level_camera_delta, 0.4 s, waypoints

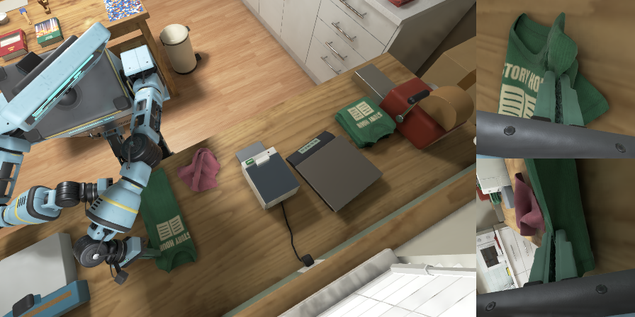R -456 820 256, 85 48 22, -44 87 -23, 3. L -336 816 23, 54 84 -2, -77 49 -41, 4. Base. Camera 874, -6 91 41, 100 7 0

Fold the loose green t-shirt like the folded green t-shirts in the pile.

R496502497501500501499 L495502498499500503499 B500500500
